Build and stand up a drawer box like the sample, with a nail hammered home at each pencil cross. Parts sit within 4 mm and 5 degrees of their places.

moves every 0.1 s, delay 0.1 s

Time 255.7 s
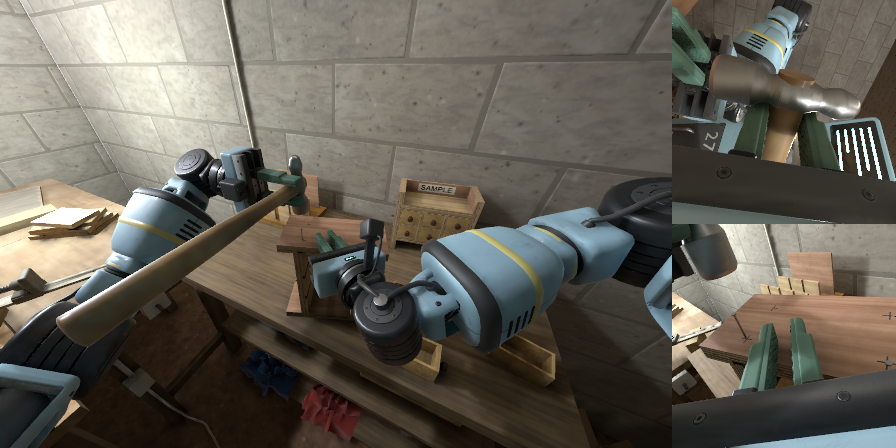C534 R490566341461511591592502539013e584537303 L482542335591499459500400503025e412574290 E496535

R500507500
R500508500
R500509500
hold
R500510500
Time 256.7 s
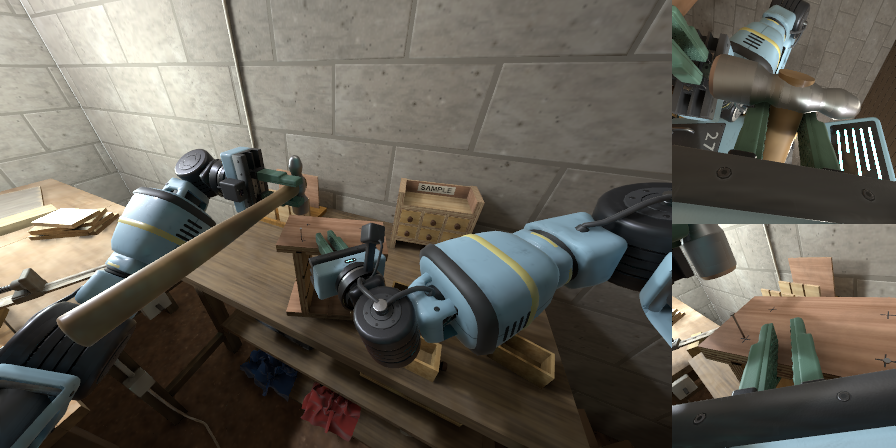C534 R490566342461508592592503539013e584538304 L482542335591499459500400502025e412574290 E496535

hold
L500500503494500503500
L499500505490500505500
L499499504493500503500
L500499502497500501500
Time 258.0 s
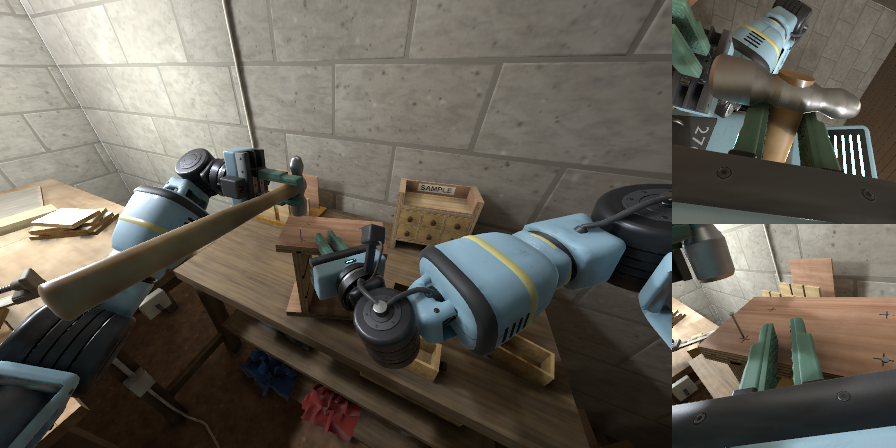C534 R490566342461507592592503539013e584539304 L482542336591499460504401512025e412573290 E496535

hold
L500463501e501476507
L500442501e503463510
L501506501e499502499
L501597504e496553483
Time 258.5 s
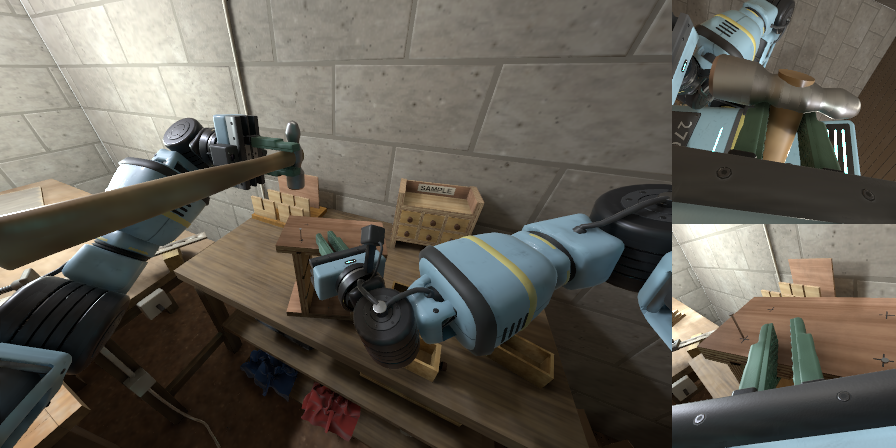C534 R490567342461507592592503539013e583539305 L482533336591500460505401511025e411567293 E496534

L498559504e498534490
L498443501e503469510
L501428499e502457514
L502521499e498510496
L499589504e497549484
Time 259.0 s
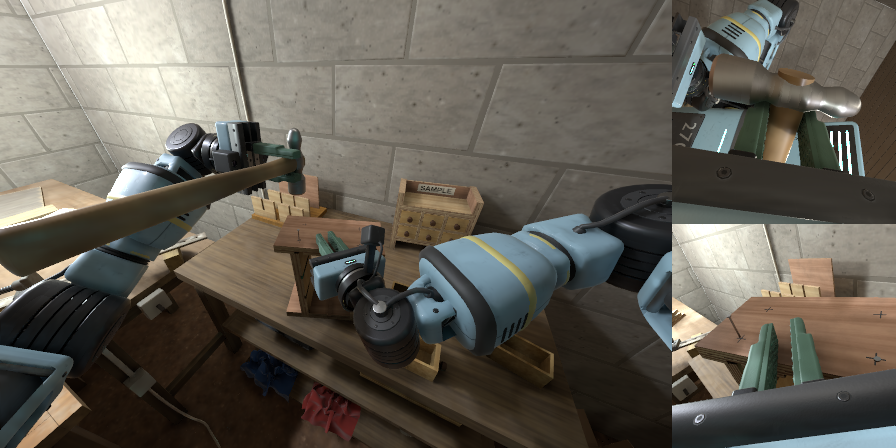C534 R490567342461507592592503539013e583539305 L482540336592500460505401511025e411571292 E496534

L497514504e500509498
L499415500e504451516
L502456498e501475508
L502568500e497536488
L498575505
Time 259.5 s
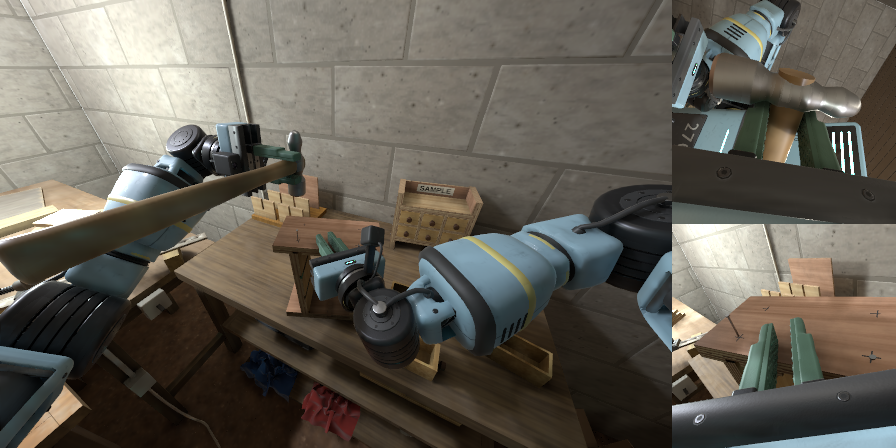C534 R490567342461507592592503539013e583539305 L482546336592500460505401511025e411574291 E496534

L497466503
L501419500e503452516
L503496498e498496501
L500589502e496548484
L497537504498500499500e499522493
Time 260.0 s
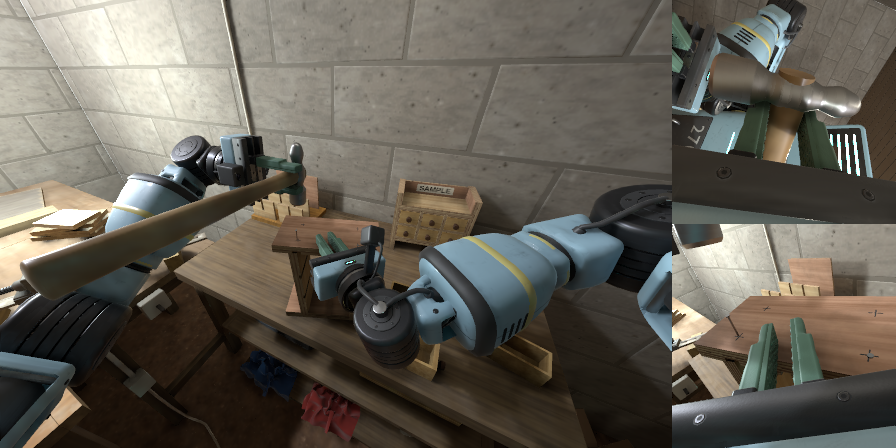C534 R490566342461507592592503539013e583539305 L482551336592499460504401512025e411577289 E496534

L498422502e504456514
L502441500e502466511
L503548499e498526491
L499591504e497550484
L496519503e499511496
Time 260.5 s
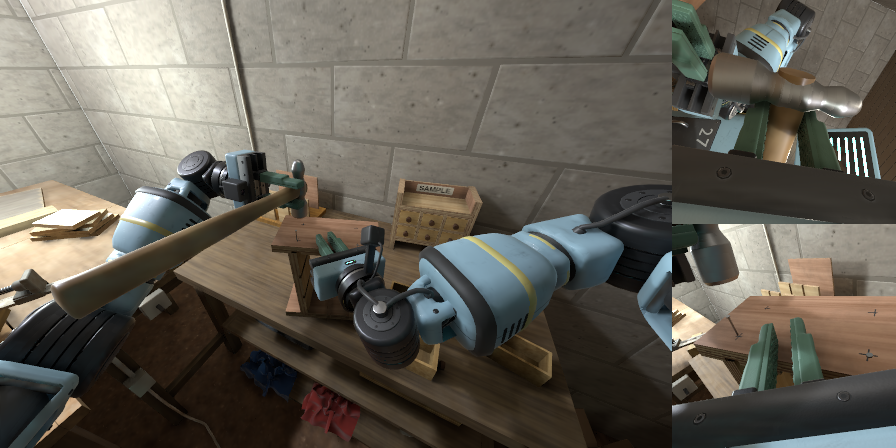C534 R490566342461507592592503539013e584539304 L482551336591497460502401512025e412578289 E496535

L500470501e499481507
L502470500
L501490500
hold
hold
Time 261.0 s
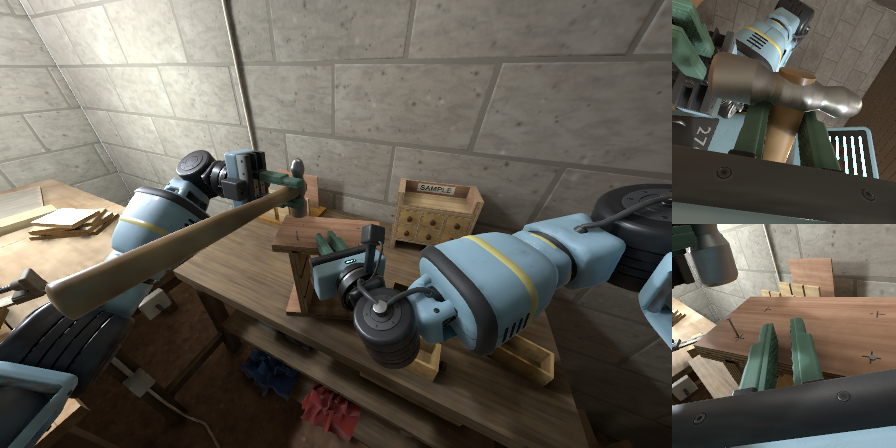C534 R490566342461507592592503539013e584539304 L482543336591499460505401512025e411573290 E496535

hold
hold
hold
L500499502
hold
hold
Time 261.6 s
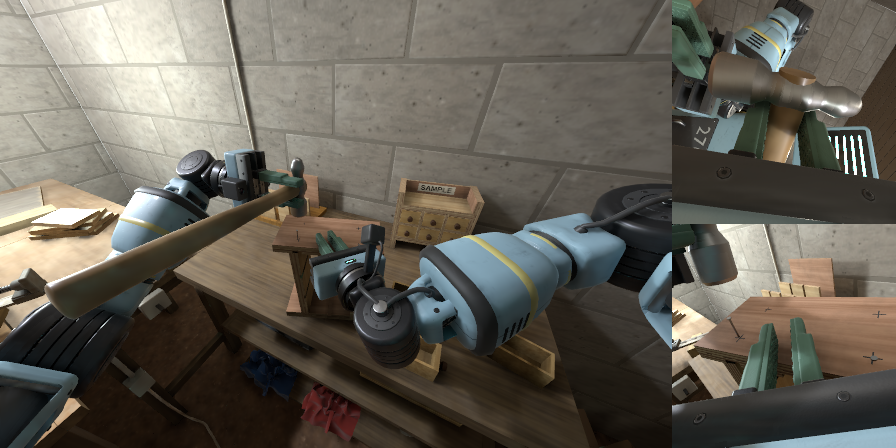C534 R490566342461508592592503539013e584539304 L482543336591499460504401512025e411573290 E496535

hold
L499465499499500498500
L499446497
L500510497501500499500e497508496
L500597502e494551480
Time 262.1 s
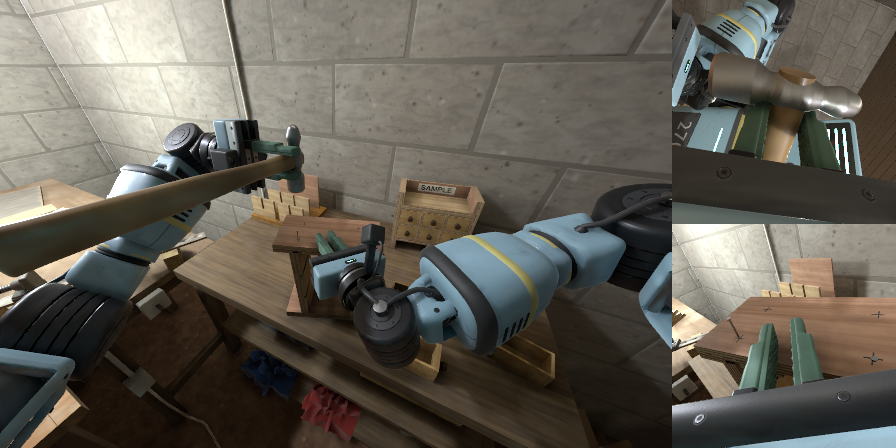C534 R490567342461508592592503539013e583539304 L482535335591499460503401511025e411570292 E496535

L498559504e497532488
L498443502e502470511
L501430501499500502500e502460514
L502521499e498511495
L500589502e497548483
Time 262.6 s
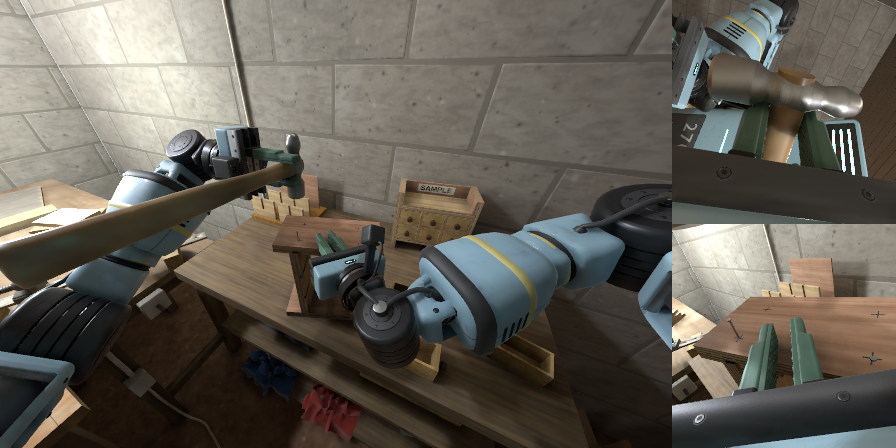C534 R490567342461507592592503539013e583539305 L482548335592498460503401512025e410573291 E496534

L497516503e500510497
L499418501e503452517
L502457501e501475509
L502567501e498535487
L498574503e498542486
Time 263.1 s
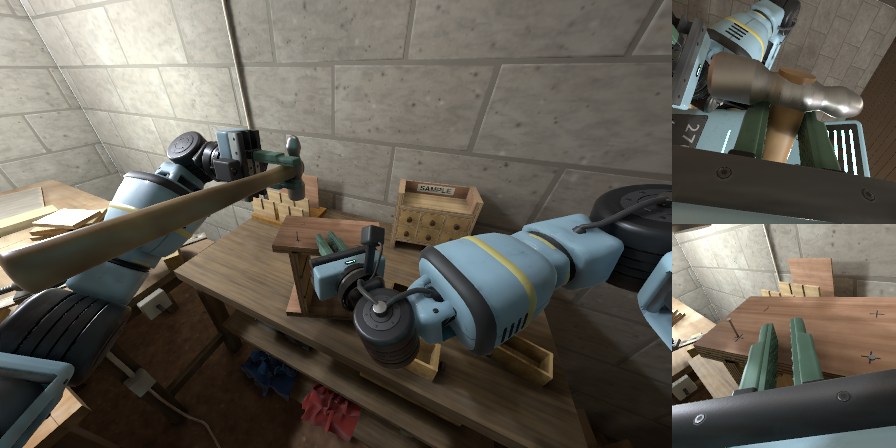C534 R490567342461507592592503539013e583539305 L482547335592498460503401511025e410576290 E496534

L497465502e501482506
L501422501e502454516
L502496499e500497501
L501589502e498547483
L498536504e499521493
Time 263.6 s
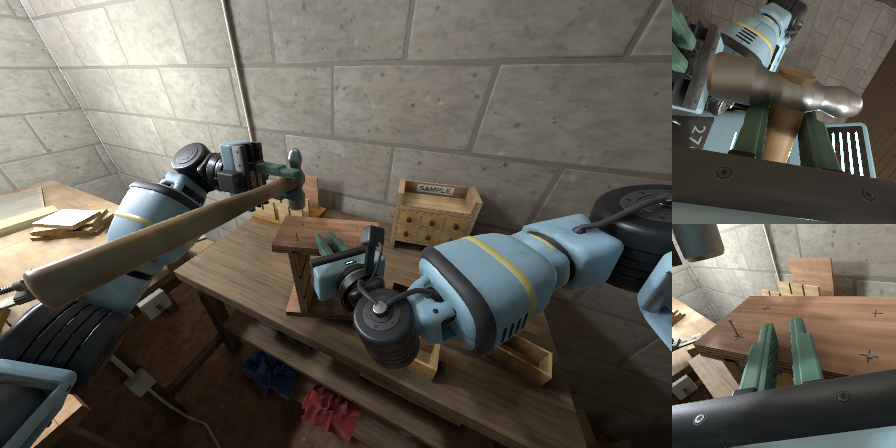C534 R490567342461507592592503539013e583539304 L482552335592497460502401512025e411579288 E496534

L498424501e502459515
L501441500e501467512
L502546499e498524491
L499584503e498546484
L497487503e501493503
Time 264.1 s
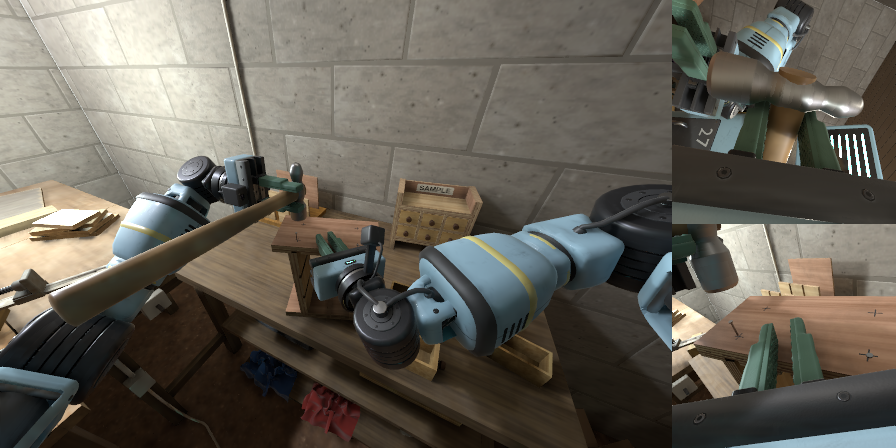C534 R490566342461507592592503539013e584539304 L482552335591495460500401512025e411580287 E496535

L500418501e503452517
L502483499e500490503
L502586501e498545483
L498546504e499527491
L497429502e502462514
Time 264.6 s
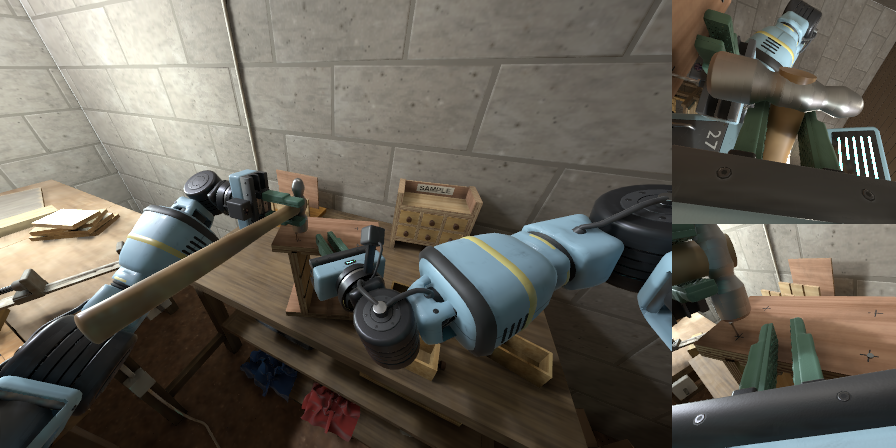C534 R490566342461507592592503539013e584539304 L482552335592496460501401512025e412579288 E496534

L501440499e501466513
L503544499e498522491
L500589503e498548483
L497518503e500510496
L500467501e500480507
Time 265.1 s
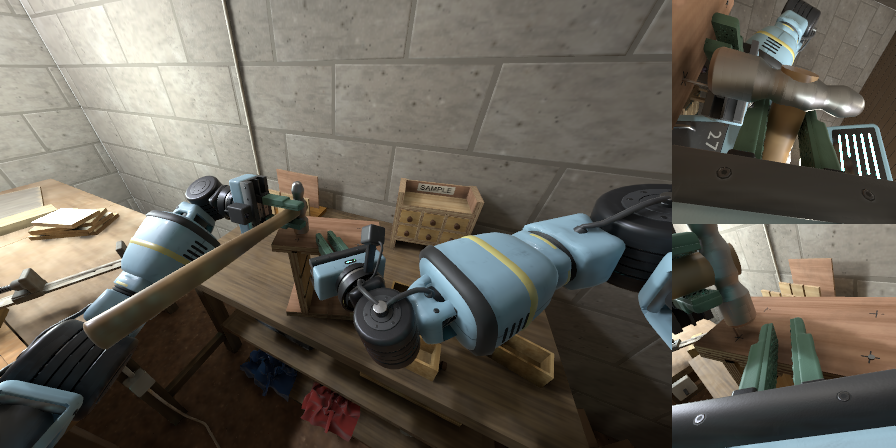C534 R490566342461507592592503539013e584539304 L482552335591496460501401512025e411579288 E496535

L501468500e500483507
hold
hold
L499499502
L500499501
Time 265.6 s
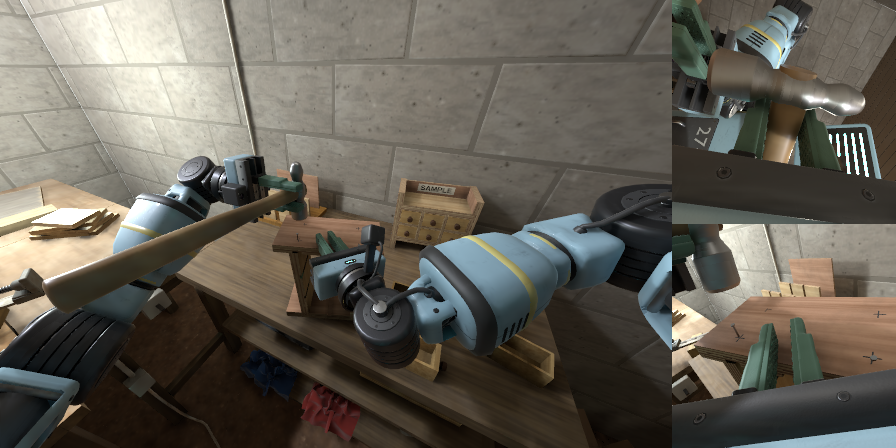C534 R490566342461508592592503539013e584539304 L482544335591497460502401512025e411575289 E496535

L500495500
L500469500501500501500
L500447499502501502500
L501505499e498499500
L501592502e494547482
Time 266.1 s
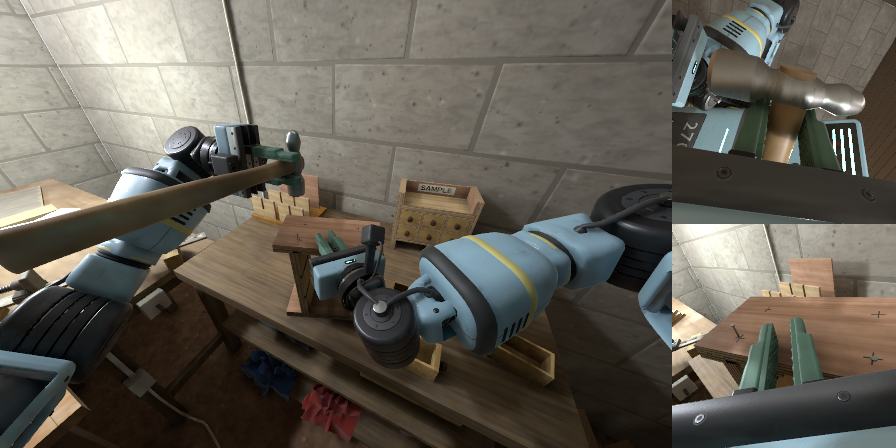C534 R490567342461508592592503539013e583539304 L482535334591501459505400509025e411569292 E496535

L499569504498499499500e496538486
L498454502e501476508
L500424500e502457516
L502510499e499504498
L501591503e498548483
